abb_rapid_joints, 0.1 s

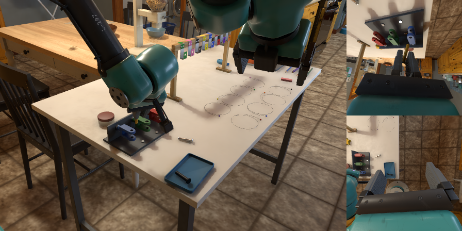R joints -12 4 126 -51 23 -141, 554 -251 337, 60 10 -79, 17 -98 1, 94. L joints -33 39 124 -63 59 150, 528 67 138, 23 51 -83, -91 41 0, 12. Camera 68 -409 511, 68 53 -51, 63 -78 4
T_ROB_R: MoveAbsJ [-12.3,4.2,125.6,-51.3,23.1,-141.4], vmax, fine, tool0;
T_ROB_R: g_MoveTo 94.0;
T_ROB_L: MoveAbsJ [-32.6,38.5,124.3,-62.9,58.9,150.0], vmax, fine, tool0;
T_ROB_L: g_MoveTo 11.7;

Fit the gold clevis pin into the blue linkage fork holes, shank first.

T_ROB_L: MoveAbsJ [-32.1,39.4,128.7,-72.0,61.6,156.1], vmax, fine, tool0;
T_ROB_L: g_MoveTo 0.0;
